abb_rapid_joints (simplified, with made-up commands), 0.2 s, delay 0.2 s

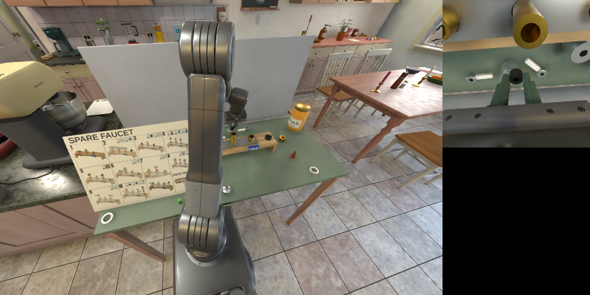R joints 22 35 85 10 43 -29, 556 -243 134, 32 0 -95, -1 100 0, 21. Torso joints 540. Base. Head -14 46. Camera -90 -20 662, 68 -16 -72, -24 -97 0
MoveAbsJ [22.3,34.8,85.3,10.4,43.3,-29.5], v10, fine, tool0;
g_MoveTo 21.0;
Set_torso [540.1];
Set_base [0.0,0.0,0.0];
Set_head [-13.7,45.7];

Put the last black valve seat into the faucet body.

MoveAbsJ [33.1,31.4,85.5,13.2,48.6,-41.2], v300, fine, tool0;
g_MoveTo 0.4;
Set_base [-0.2,0.0,0.0];
